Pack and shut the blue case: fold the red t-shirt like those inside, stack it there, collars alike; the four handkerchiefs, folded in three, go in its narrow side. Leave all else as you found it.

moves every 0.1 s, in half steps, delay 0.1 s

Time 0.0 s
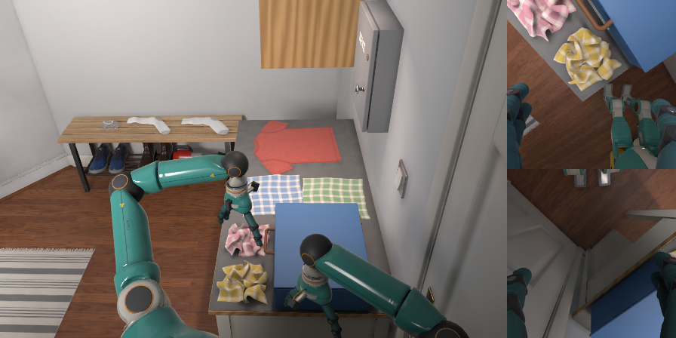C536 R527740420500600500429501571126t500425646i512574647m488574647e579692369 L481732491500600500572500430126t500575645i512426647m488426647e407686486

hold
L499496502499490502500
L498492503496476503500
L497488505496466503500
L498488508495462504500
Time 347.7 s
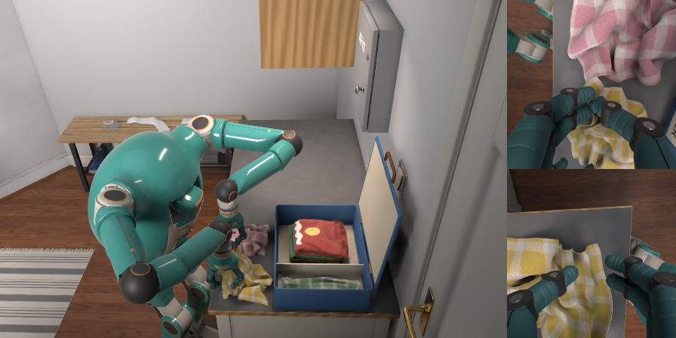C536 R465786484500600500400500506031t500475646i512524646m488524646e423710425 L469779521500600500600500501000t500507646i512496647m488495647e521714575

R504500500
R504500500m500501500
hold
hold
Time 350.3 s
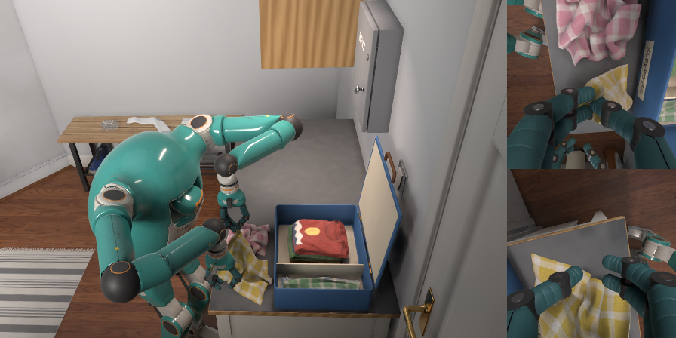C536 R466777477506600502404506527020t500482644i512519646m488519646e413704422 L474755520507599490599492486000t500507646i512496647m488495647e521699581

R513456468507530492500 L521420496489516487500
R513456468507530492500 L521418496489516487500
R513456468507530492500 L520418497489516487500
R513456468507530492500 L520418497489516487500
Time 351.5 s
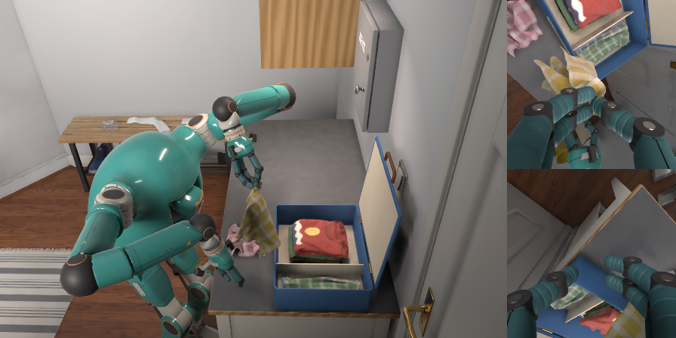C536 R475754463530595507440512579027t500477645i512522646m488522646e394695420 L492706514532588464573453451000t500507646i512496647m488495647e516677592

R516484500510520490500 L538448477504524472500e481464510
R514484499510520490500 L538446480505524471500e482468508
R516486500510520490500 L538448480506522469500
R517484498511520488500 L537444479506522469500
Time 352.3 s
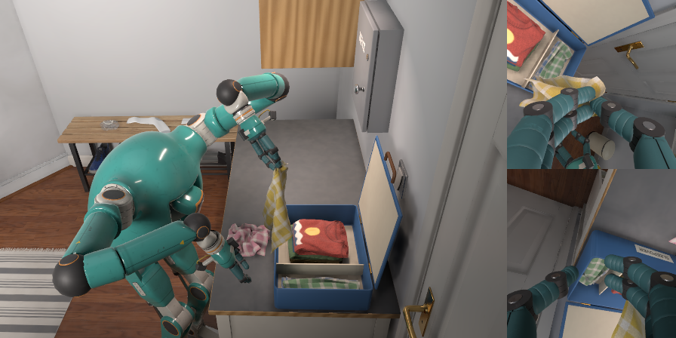C536 R482747462547588510469506595027t500477645i512522646m488522646e390695420 L509683504553573456527437427000t500507646i512496647m488495647e511668592

R538496530506512485500 L569508470518516480500
R538496530504514484500 L568508469520516481500
R535498531504512484500 L565508470521516479500
R537496532505512482500 L565508470521516479500
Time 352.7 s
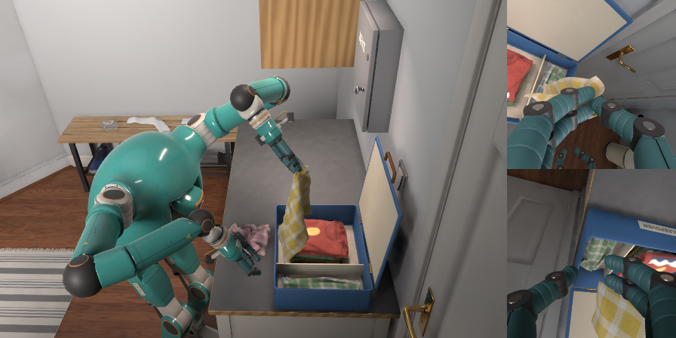C536 R490746468557582508479505598027t500477645i512522646m488522646e397696420 L523683498558570460509445417000t500507646i512496647m488495647e511670588

R538496530507512483500 L565508470520516481500
R538496530506512485500e538504505 L568508469520516481500
R536498529506510485500 L567508471522516480500
R534496530506510485500 L563506473521514482500
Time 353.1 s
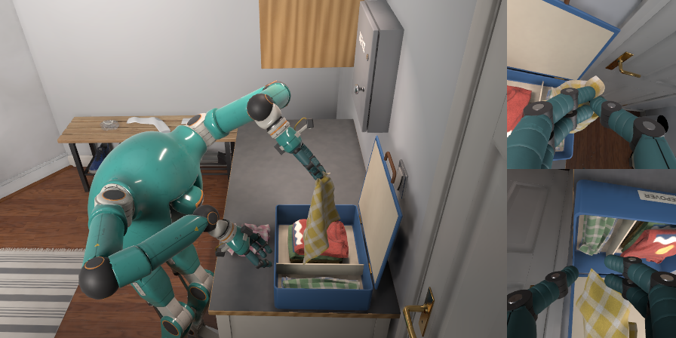C536 R499745475567574506488503599027t500477645i512522646m488522646e405698421 L537685491564568463491459409000t500507646i512496647m488495647e511672583

R522500519503506490500 L539504483511510488500
R508498507 L513502493503504495500
R500498500501500498500
hold
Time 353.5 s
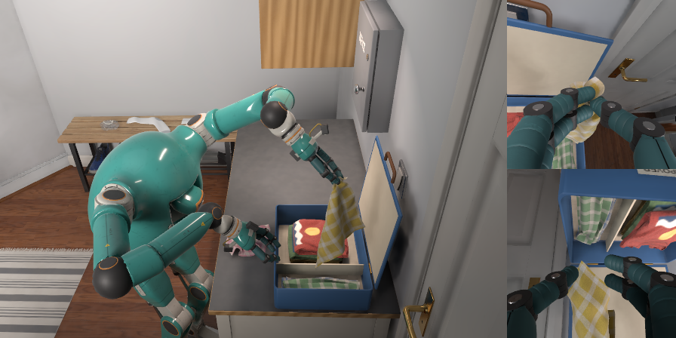C536 R504745479572569505493501600027t500477645i512522646m488522646e411700422 L546686487567565465481469407000t500507646i512496647m488495647e511673579

hold
hold
hold
hold
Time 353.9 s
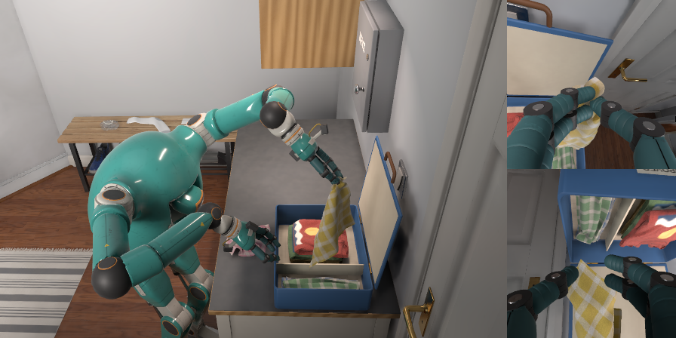C536 R504744479572569505493500600027t500477645i512522646m488522646e410700422 L546686487567565465481469407000t500507646i512496647m488495647e511673579

R499502497
hold
hold
hold
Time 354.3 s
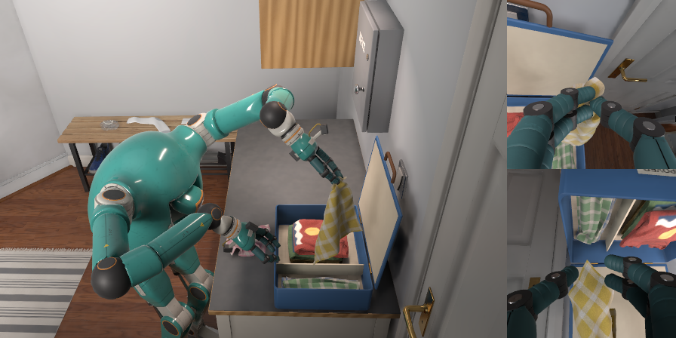C536 R504745478572569505492500600027t500477645i512522646m488522646e410700422 L546686487567565465481469407000t500507646i512496647m488495647e511673579

hold
hold
hold
hold
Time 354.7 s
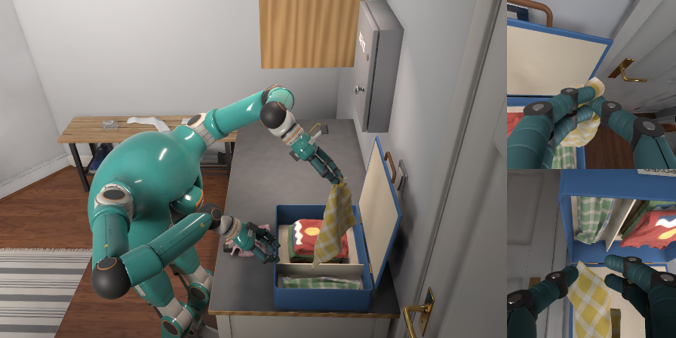C536 R504745478572569505493500600027t500477645i512522646m488522646e410700422 L546686488567565465481469407000t500507646i512496647m488495647e511673579

hold
hold
hold
hold
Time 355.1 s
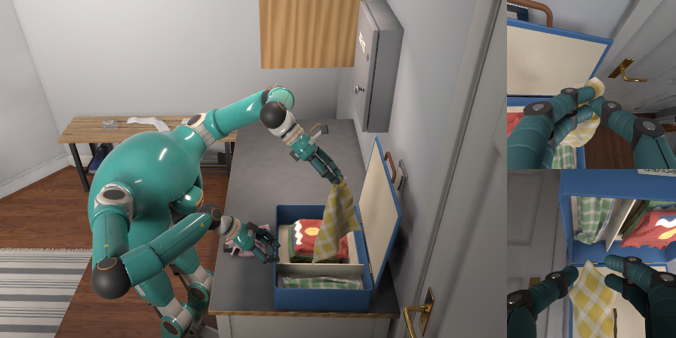C536 R504745478572569505493500600027t500477645i512522646m488522646e410700422 L546686488567565465481469407000t500507646i512496647m488495647e511673579

hold
hold
hold
hold
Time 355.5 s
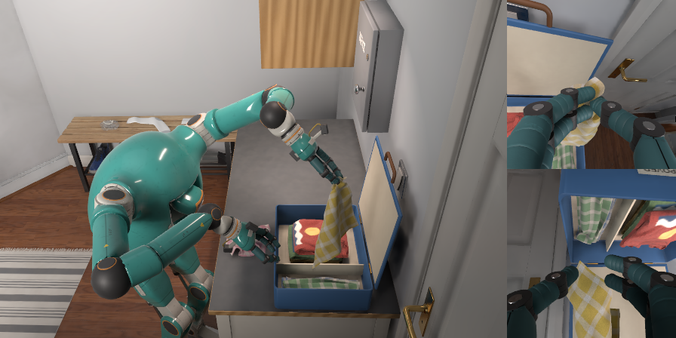C536 R504745478572569505493500600027t500477645i512522646m488522646e410700422 L546686487567565465481469407000t500507646i512496647m488495647e511673579

hold
hold
hold
hold
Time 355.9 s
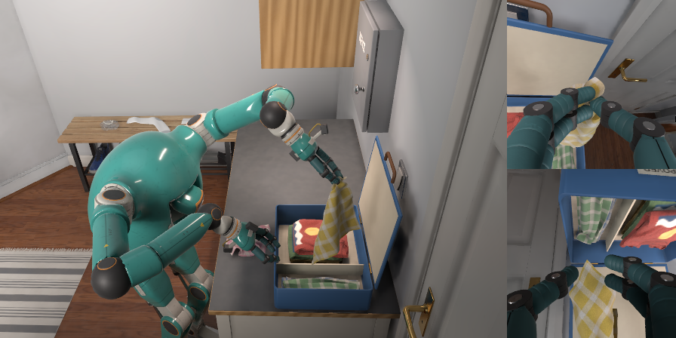C536 R504745478572569505493500600027t500477645i512522646m488522646e410700422 L546686487567565465481469407000t500507646i512496647m488495647e511673579

hold
hold
hold
hold
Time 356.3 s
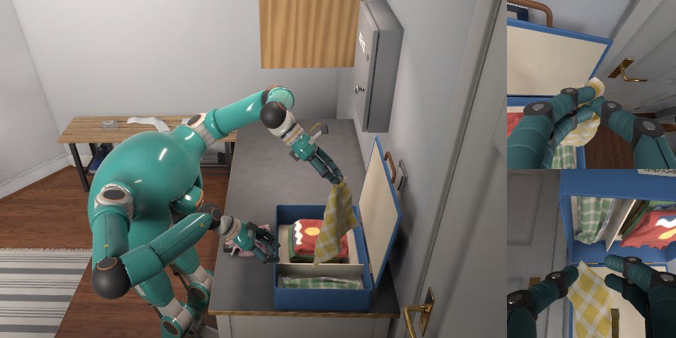C536 R504745478572569505493500600027t500477645i512522646m488522646e410700422 L546686487567565465481469407000t500507646i512496647m488495647e511673579

hold
hold
hold
hold
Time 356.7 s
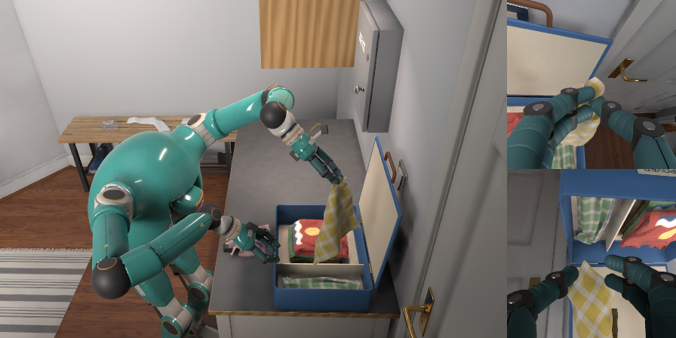C536 R504745478572569505493500600027t500477645i512522646m488522646e410700422 L546686487567565465481469407000t500507646i512496647m488495647e511673579

hold
hold
hold
hold
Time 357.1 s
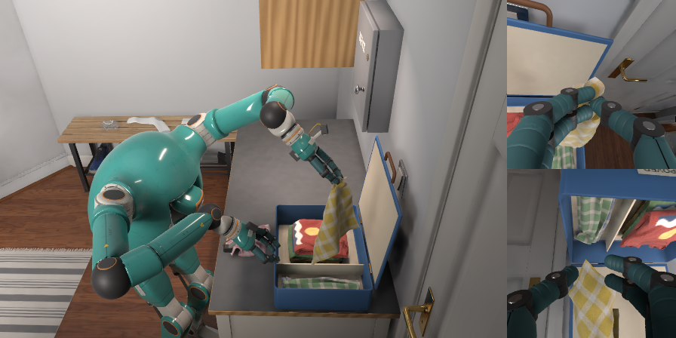C536 R504745478572569505493500600027t500477645i512522646m488522646e410700422 L546686487567565465481469407000t500507646i512496647m488495647e511673579

hold
hold
hold
hold
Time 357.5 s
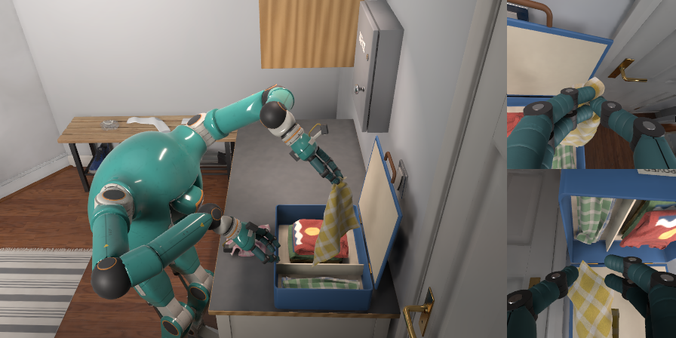C536 R504745478572569505493500600027t500477645i512522646m488522646e410700422 L546686487567565465481469407000t500507646i512496647m488495647e511673579

hold
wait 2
R506488515497510496500 L500500496491488504500
R513476530496518491500 L499498490483476511500
R518470537495522488500 L499498490479470513500
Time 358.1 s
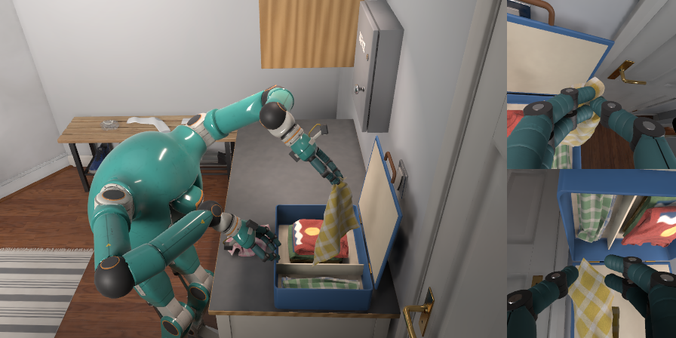C536 R505743480574567501497502600027t500477645i512522646m488522646e412700422 L546686487568565466488465407000t500507646i512496647m488495647e511673578

R517472535495522488500 L499500490478470511500
R516472534496522486500 L499500490479472509500
R516472534496520486500 L500500488479472509500
R515472536497520485500 L500500488478470511500
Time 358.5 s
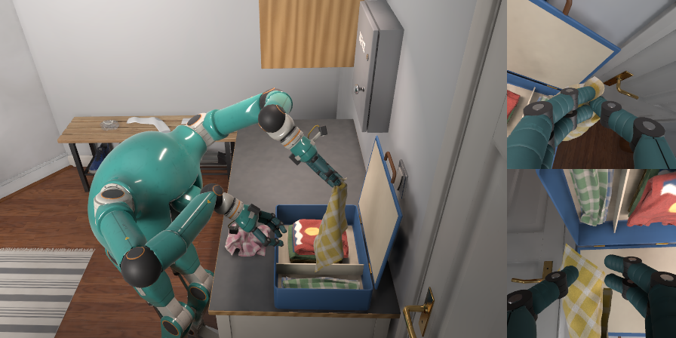C536 R508737487579560487514504599027t500477645i512522646m488522646e426699428 L546686485569566471511451414000t500507646i512496647m488495647e509673573

R517472535497520485500 L499500490476470510500
R517472535497520485500 L499498490477472508500
R517472535496518482500 L500500488477472508500
R516472534496518482500e552486554 L500500488477470508500
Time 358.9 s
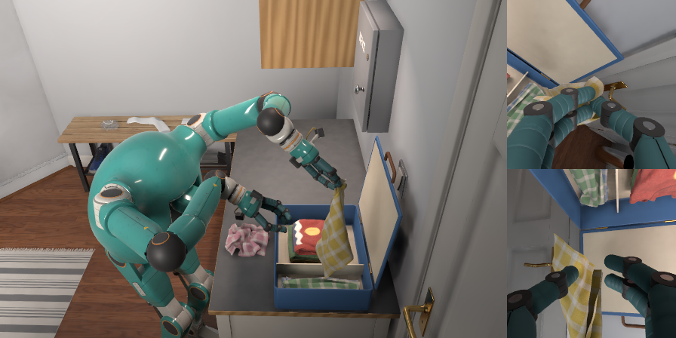C536 R512730494582550474528504596027t500477645i512522646m488522646e439697438 L546686483570567475532439428000t500507646i512496647m488495647e507673569

R516472534497518480500e549482557 L500500488477470508500
R516472534497516480500e545492555 L499498490478470506500
R515476531499514481500e538494551 L498500492479472504500
R510484519500510488500e524498534 L498500495486484504500
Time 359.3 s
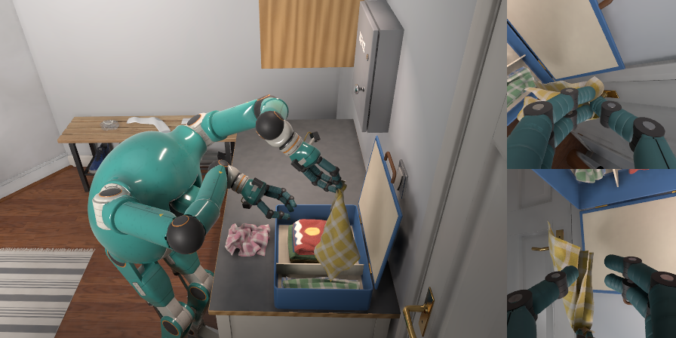C536 R516724501585537462540501592027t500477645i512522646m488522646e450695449 L545686480572567479550431448000t500507646i512496647m488495647e504674563

Re508496514
hold
hold
hold
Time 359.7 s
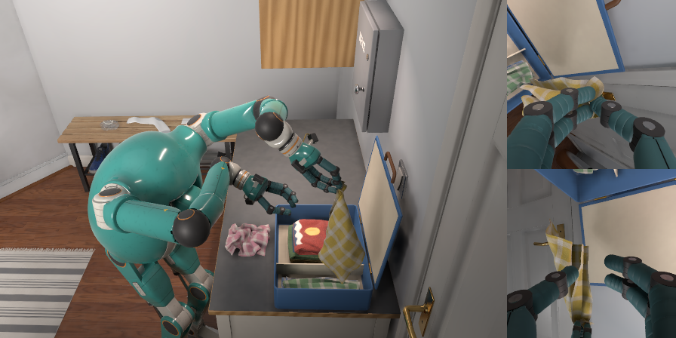C536 R516722503585534459543500590027t500477645i512522646m488522646e453694454 L545686480571567480553429453000t500507646i512496647m488495647e503674562

hold
hold
hold
hold
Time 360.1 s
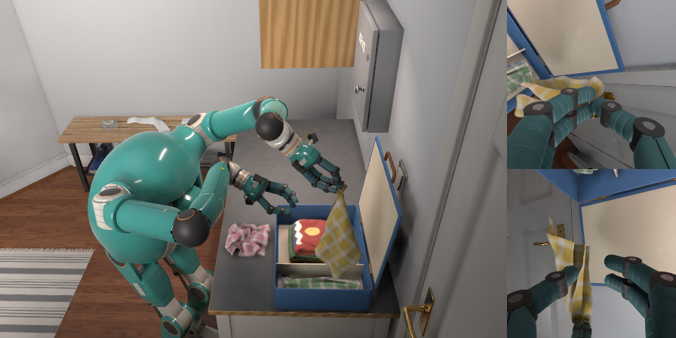C536 R516722503585534460543500590027t500477645i512522646m488522646e453694454 L545686480571567480553429453000t500507646i512496647m488495647e503674562

hold
hold
hold
hold
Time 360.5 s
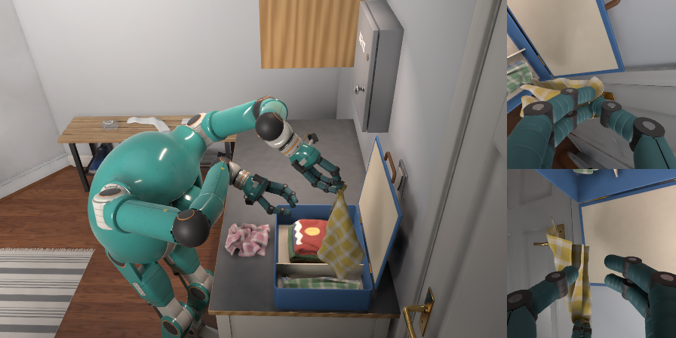C536 R516722503585534460543500590027t500477645i512522646m488522646e453694454 L545686480572567480553429453000t500507646i512496647m488495647e503674562

hold
hold
hold
hold
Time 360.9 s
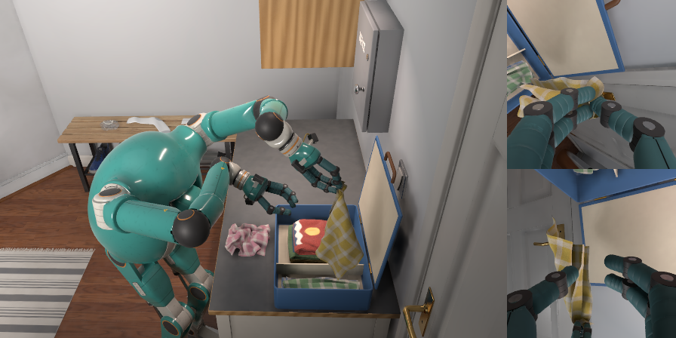C536 R516722503585534460543500590027t500477645i512522646m488522646e453694454 L545686480572567480553429453000t500507646i512496647m488495647e503674562

hold
hold
hold
hold
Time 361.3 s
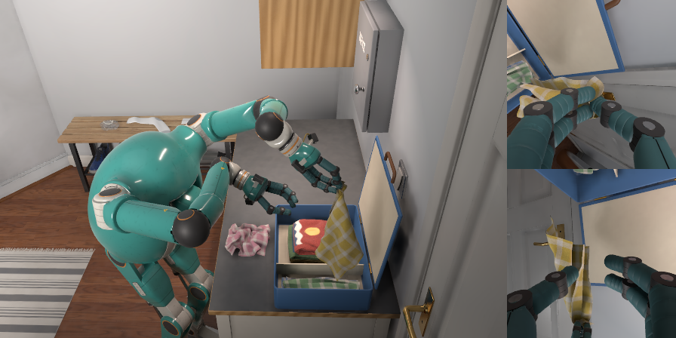C536 R516722503585534460543500590027t500477645i512522646m488522646e453694454 L545686480572567480553429453000t500507646i512496647m488495647e503674562

hold
hold
hold
R503500499t500501500
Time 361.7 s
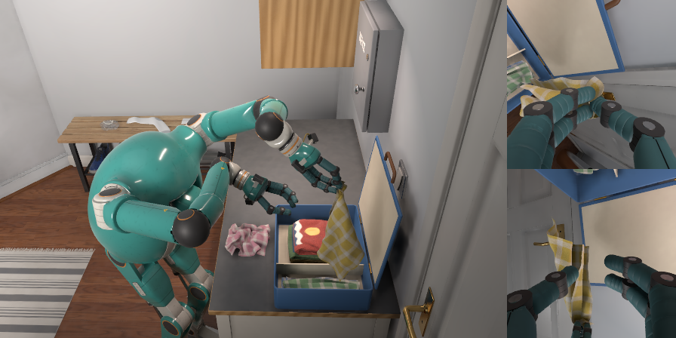C536 R516722503585534460543500590027t500477645i512522646m488522646e453694454 L545686480572567480553429453000t500507646i512496647m488495647e503674562

R518504487497500496500t500505500i500495500m500496500
R537508475496500491500
R545510468494502490500m500496500 L501500498
R546510466494502490500t500502500i500499500m500499500
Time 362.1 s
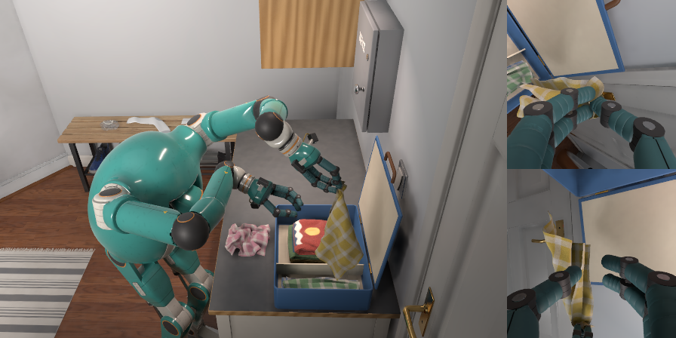C536 R522723499586530459543500590020t500482645i512518646m488519646e452695453 L545686480571567480553429453000t500507646i512496647m488495647e503674562

R545508468495500488500t500507498i500495499m500495499
R545508468495500488500t500502499i500498500m500499500
R545510468494502490500t500499500i500500501
R543510471494502490500i500502501
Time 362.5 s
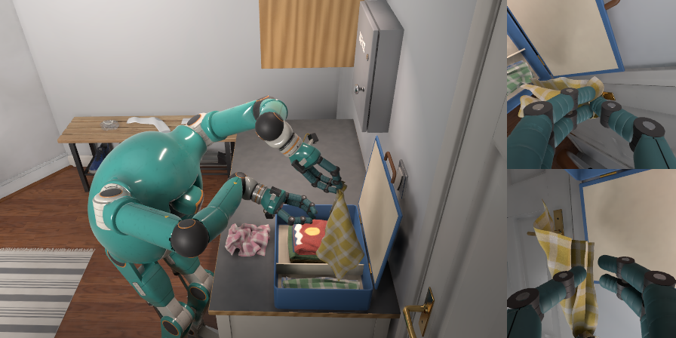C536 R532725492587522457545500590013t500486644i512515646m488516646e452699450 L545686480572567480553429453000t500507646i512496647m488495647e503674562

R528506483i500501500
hold
hold
hold
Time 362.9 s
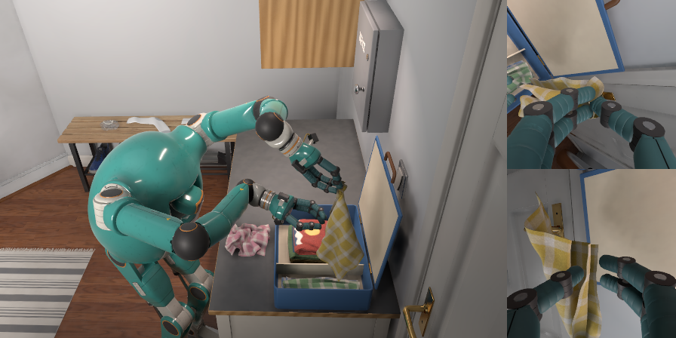C536 R536726489588518456545500589016t500483645i512516647m488516646e452701450 L545686480572567480553429453000t500507646i512496647m488495647e503674562

hold
hold
hold
hold
R513502493e498492499
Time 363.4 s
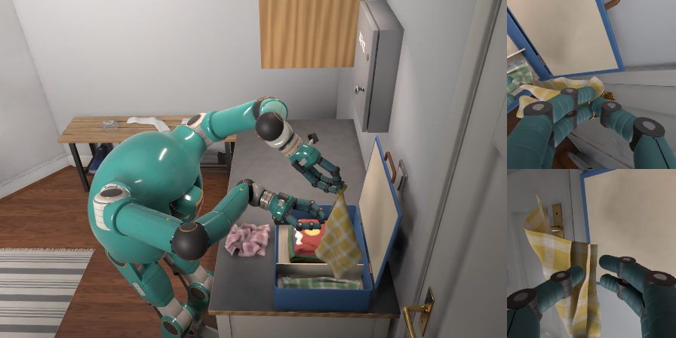C536 R536726489588518456545500589016t500483645i512516646m488516646e452701450 L545686480571567480553429453000t500507646i512496647m488495647e503674562

R523504488e500498500
R528506486e502504501
R528508486
R528506486
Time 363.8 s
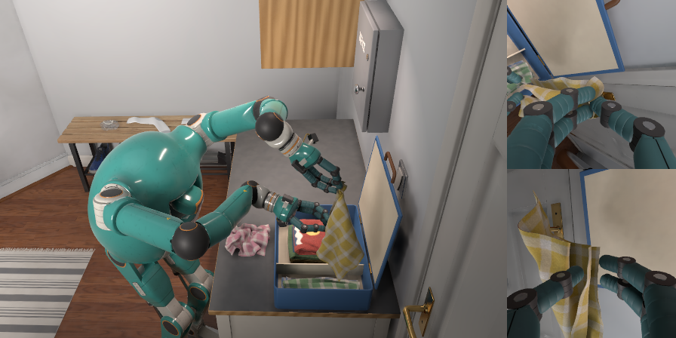C536 R540727487588518456545500589016t500483645i512516646m488516646e452701450 L545686480571567480553429453000t500507646i512496647m488495647e503674562

R527506488
R517504491
hold
R500500500
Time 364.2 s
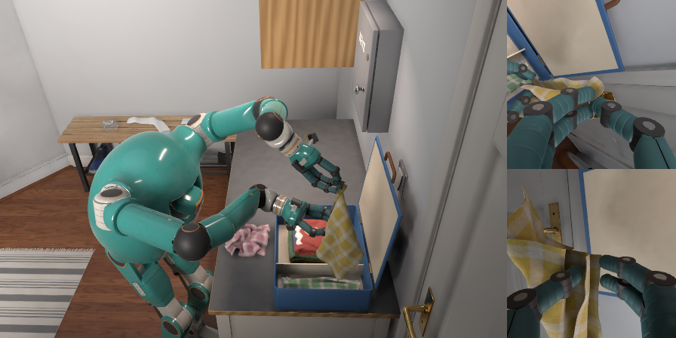C536 R546728484588518456545500589016t500483645i512516646m488516646e452703451 L545686480572567480553429453000t500507646i512496647m488495647e503674562

hold
hold
hold
R499498502
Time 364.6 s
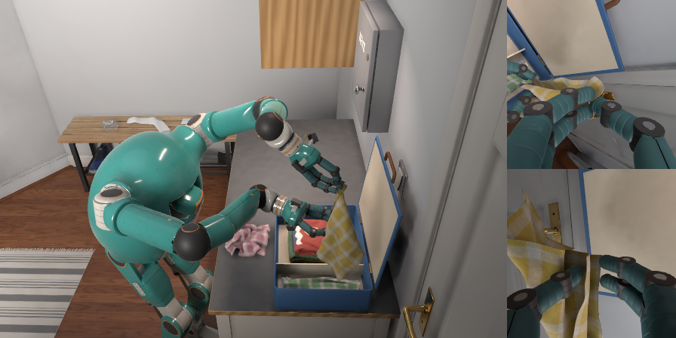C536 R546728484588518456545500589016t500483645i512516646m488516646e452703450 L545686480572567480553429453000t500507646i512496647m488495647e503674562

hold
hold
hold
hold
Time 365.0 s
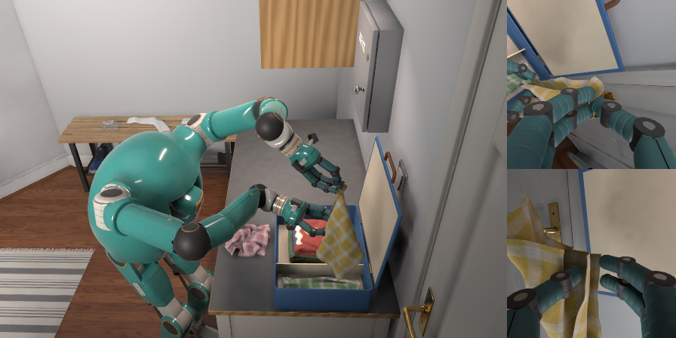C536 R546728484588518456545500589016t500483645i512516646m488516646e452703451 L545686480572567480553429453000t500507646i512496647m488495647e503674562

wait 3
R499500497t500504500i500495500m500496500
R497500494
Ri500495500
Rt500504500i500495500m500496500
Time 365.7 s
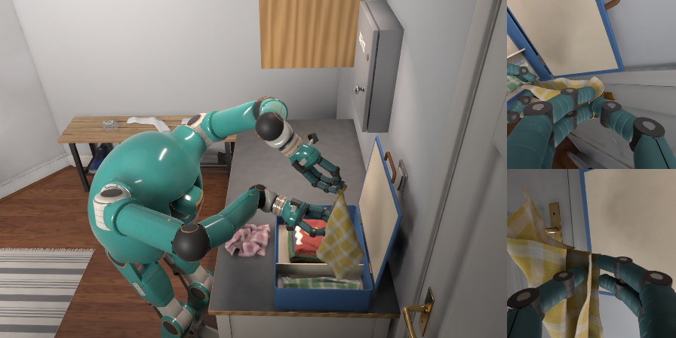C536 R545728484588518456545500589010t500486645i512513647m488514646e452703450 L545686480571567480553429453000t500507646i512496647m488495647e503674562

Ri500495500m500496500
Rt500504500i500495500m500496500
Rt500504500i500495500m500496500
Rt500504500i500495500m500496500
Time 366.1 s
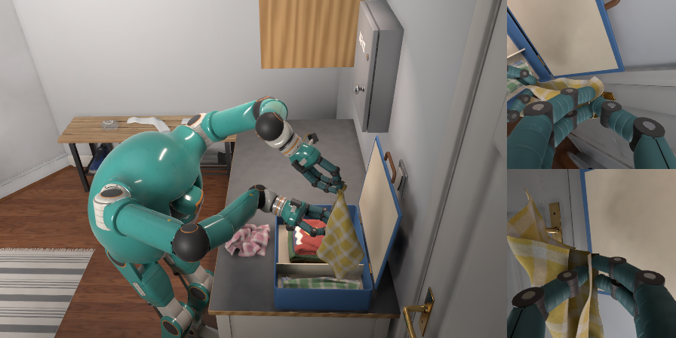C536 R545728484588518456545500589001t500490645i512507647m488509646e452703450 L545686480571567480553429453000t500507646i512496647m488495647e503674562

Rt500504501i500495500m500496501
Rt500505500i500494499m500495500
Rt500506500i500495499m500494500
Rt500502499m500493499
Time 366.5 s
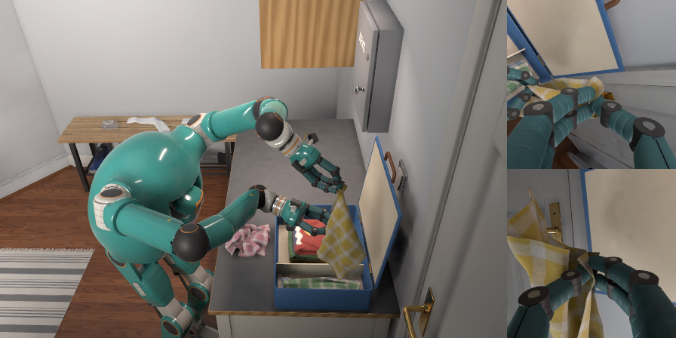C536 R545728484588518456545500589000t500492647i512505648m488507648e452703450 L545686480571567480553429453000t500507646i512496647m488495647e503674562

Rt500509496i500492497m500493497
Rt500515492i500487494m500489494
Rt500520490i500484492m500487493
hold
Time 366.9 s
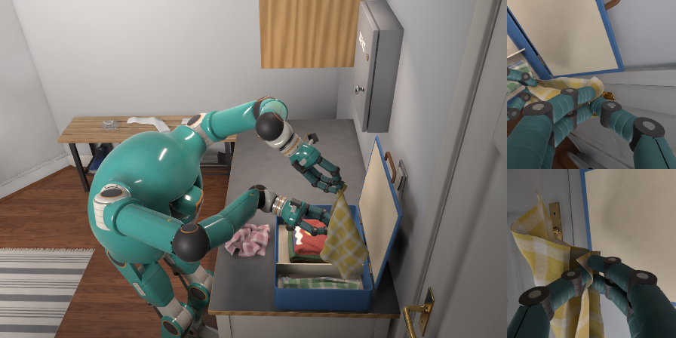C536 R545728484588518456545500589000t500492647i512504648m488504647e452703450 L545686480571567480553429453000t500507646i512496647m488495647e503674562

hold
hold
hold
hold
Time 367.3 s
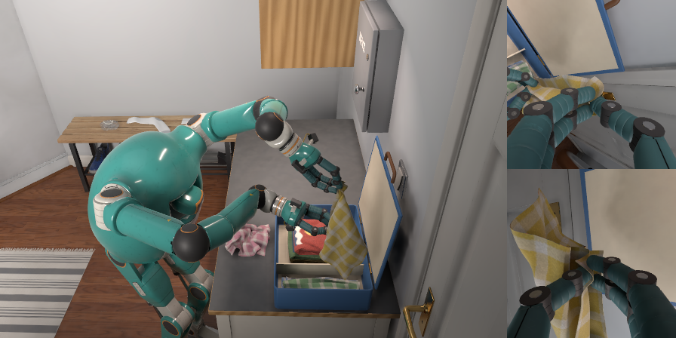C536 R545728484588518456545500589000t500493646i512503647m488504647e452703450 L545686480571567480553429453000t500507646i512496647m488495647e503674562

hold
hold
hold
hold
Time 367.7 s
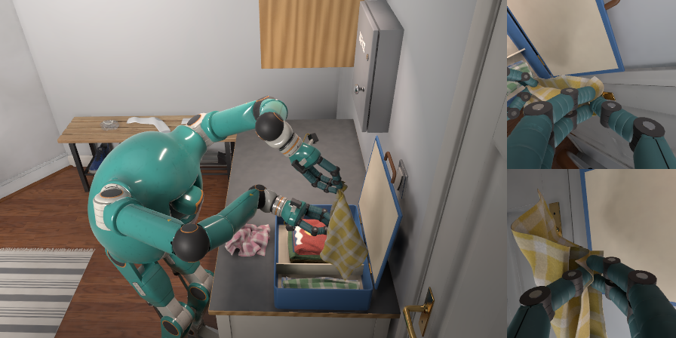C536 R545728484588518456545500589000t500493646i512503647m488504647e452703450 L545686480571567480553429453000t500507646i512496647m488495647e503674562

hold
hold
hold
hold
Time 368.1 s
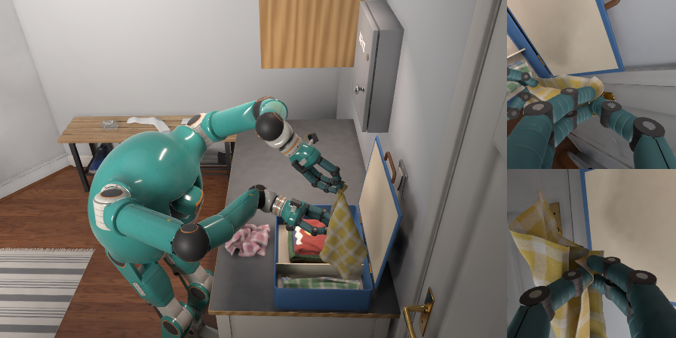C536 R545728484588518456545500589000t500493646i512503647m488504647e452703450 L545686480571567480553429453000t500507646i512496647m488495647e503674562

hold
R484502500503498511500 L506508501506506501500
R470504501504496521500 L511514501514514503500
R465502501504496525500 L512518502516516504500
R463504500505496528500i500486493 L512518502516518504500
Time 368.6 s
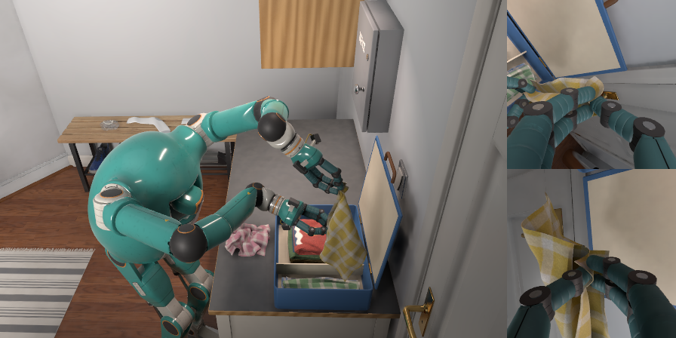C536 R542728484587525457544502590000t500493646i512503647m488504647e450701448 L547688480570569480551432447000t500507646i512496647m488495647e504674562

R462506502505496528500 L514518503516518504500
R465504501505496528500e480472487 L512518502516518504500
R470496500506496526500 L511518501514518503500
R470490500506494526500 L511516501513518505500
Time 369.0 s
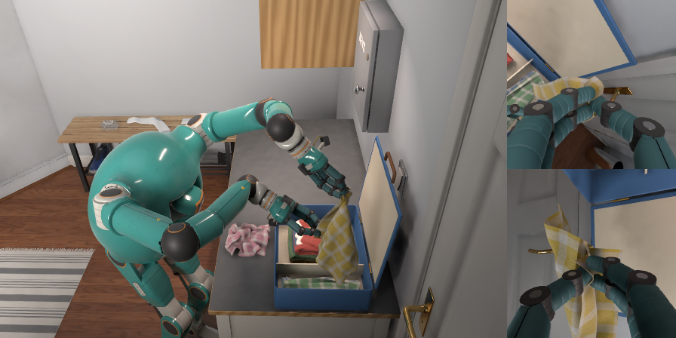C536 R534730484581544461540507591000t500493646i512502647m488504647e446696445 L549692481565573479545441433000t500507646i512496647m488495647e505676562

R470490500506494526500 L512518502513518505500
R472488501508494527500 L513518501514520503500
R472488501508494527500 L513518501514520503500
R474486502506494526500 L512516502511520504500
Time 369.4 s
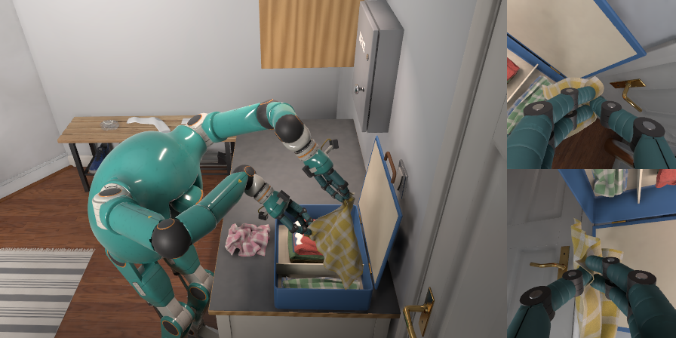C536 R527728484573560467534510593000t500494646i512502647m488504647e442691443 L552696481560577478537450422000t500507646i512496647m488495647e506678563

R478482499506494526500 L511518501511520504500
R482478499509492525500 L512518502512520502500
R487474499509492525500 L512518502512520502500
R487474499507492524500 L512518502511520504500
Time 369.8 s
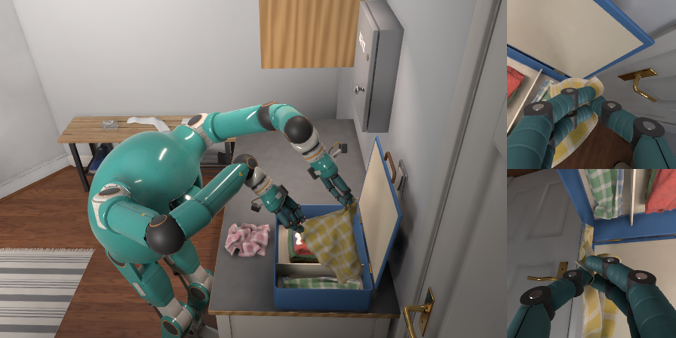C536 R522725485561575475527510596000t500494646i512502647m488504647e440687442 L554699481554581477526458413000t500507646i512496647m488495647e507679563

R487474499507492524500 L513516501511520504500
R488474498509492525500 L512516500511520504500
R494472499510490524500 L511518501511520504500
R501470498510490524500 L512518502510522503500
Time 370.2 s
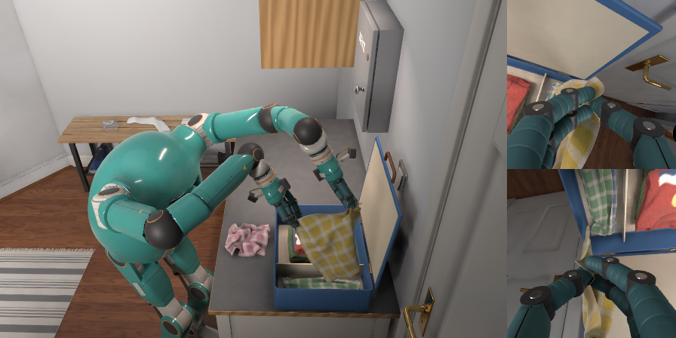C536 R519719485547586483519509598000t500494646i512501646m488504647e439684443 L557703482549584477513467407000t500507646i512496647m488495647e508681562

R505468498510490524500 L514518503510522503500
R505468498510492524500e517480530 L514516503510520503500
R504468500510492524500 L513518501510522503500
R503470499509490521500 L511516501508520502500
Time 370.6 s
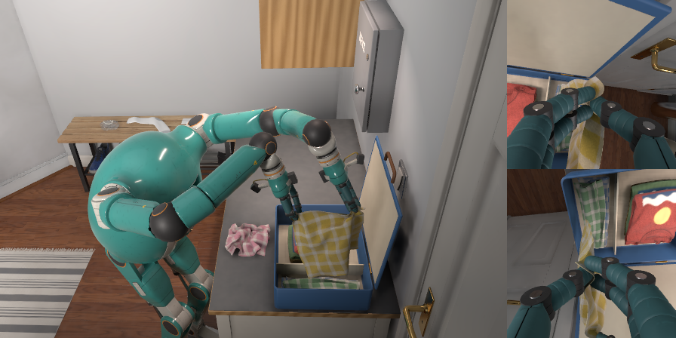C536 R519713485532594493511504599000t500494646i512501646m488504647e442681448 L559707482543587476499474403000t500507646i512496647m488495647e508683561

R503484499507494513500 L506510501503512502500
R501494498 L503504499502504501500
hold
hold
